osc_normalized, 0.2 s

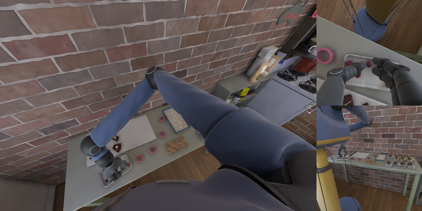R 320 205 57, -7 -2 -100, -56 83 2, 15, tips 0 -20 177, 15 17 178, -15 18 178. Base. Camera 133 -16 882, 64 -13 -76, -19 -98 0

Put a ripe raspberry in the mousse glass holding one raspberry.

[0.001, 0.008, -0.045, 0.001, 0.002, -0.083, 0.81, 0.000, 0.000, 0.000, 0.000, 0.000, 0.000, 0.000, 0.000, 0.000, 0.000, 0.000, 0.000]
